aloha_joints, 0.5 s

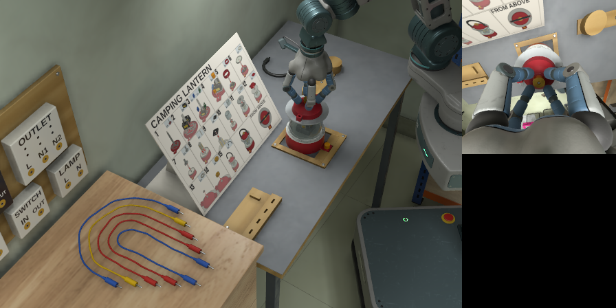R joints 63 -80 12 107 0 61 -162, 477 -45 164, 0 0 -100, -100 1 0, 33, tips 0 -26 157, 26 0 157, 0 26 157, -26 0 157. Torso joints 573. Base. Camera 673 1286 1370, 1 -68 -73, -100 2 -3
[1.103, -1.392, 0.210, 1.872, -0.008, 1.058, -2.833, 0.20, 0.000, -0.026, 0.157, 0.026, 0.000, 0.157, 0.000, 0.026, 0.157, -0.026, 0.000, 0.157, 0.573, 0.000, 0.000, 0.000]

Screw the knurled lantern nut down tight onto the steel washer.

[1.104, -1.398, 0.205, 1.877, 0.000, 1.051, -2.905, 0.17, 0.000, -0.021, 0.157, 0.022, 0.000, 0.157, 0.000, 0.022, 0.157, -0.022, 0.000, 0.157, 0.573, 0.000, 0.000, 0.000]
